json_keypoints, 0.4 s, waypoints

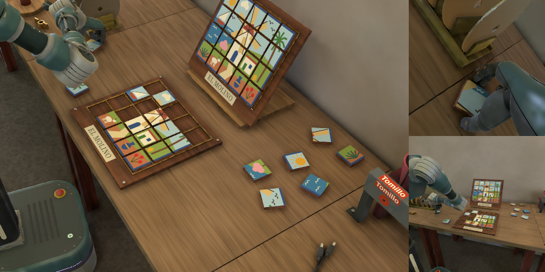R 380 235 835, -1 0 -100, 81 59 0, 71, tips 15 3 124, 24 90 125, 6 90 125, -10 40 66, -21 39 60. Base. Camera 203 -1277 1848, 27 65 -71, 93 -37 1
{"arm": {"points": [380.7, 234.8, 955.0, 343.0, 208.4, 835.1, 416.7, 262.2, 834.8], "thumb": [14.9, 3.3, 124.5], "index": [24.0, 89.5, 125.5], "middle": [6.3, 89.6, 125.4], "ring": [-9.9, 40.5, 65.6], "little": [-21.2, 38.8, 59.6]}, "base": [0.0, 0.0, 0.000]}

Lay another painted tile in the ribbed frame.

{"arm": {"points": [380.9, 234.9, 955.2, 346.3, 210.8, 835.3, 413.7, 260.0, 835.0], "thumb": [14.9, 8.8, 124.5], "index": [24.0, 83.5, 125.5], "middle": [6.2, 83.2, 125.1], "ring": [-10.0, 40.7, 65.4], "little": [-21.6, 39.5, 58.7]}}
